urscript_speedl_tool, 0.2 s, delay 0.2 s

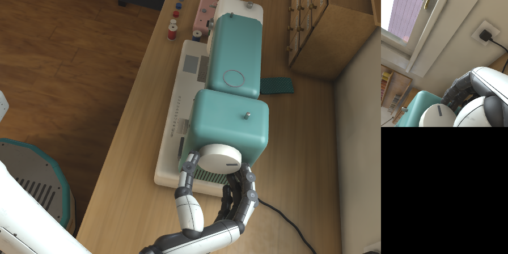R 140 570 269, 14 -3 99, 98 18 -13, 78, tips 21 17 177, 29 116 178, 5 116 178, -17 110 173, -39 112 155. Camera 797, 13 84 52, 99 -15 0

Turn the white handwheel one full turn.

speedl(in_tool([-0.001, -0.004, -0.001, -0.01, -0.18, -1.57]), a=5)
rq_move(136)
set_thumb([0.000, 0.000, 0.000])
set_index([0.000, 0.000, 0.000])
set_middle([0.000, 0.000, 0.000])
set_ring([0.000, 0.000, 0.000])
set_little([0.000, 0.000, 0.000])
